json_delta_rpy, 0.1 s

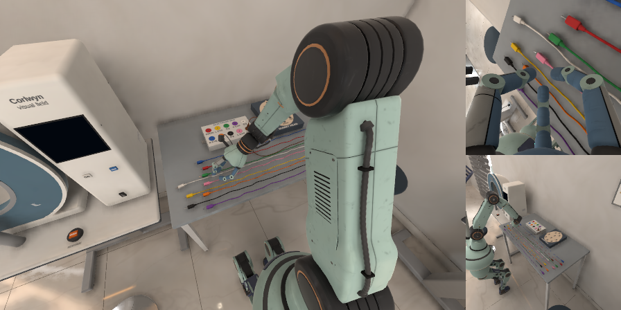R 389 107 63, 2 67 -75, 0 -75 -67, 23, tips 0 -20 147, 17 10 146, -17 10 147. Base. Head -22 52. Camera 46 182 629, 57 -23 -79, -37 -93 0

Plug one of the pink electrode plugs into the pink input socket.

{"arm": {"position": {"x": -2.3, "y": 2.5, "z": -4.5}, "rotation": {"roll": 0.6, "pitch": 0.1, "yaw": 0.0}}}
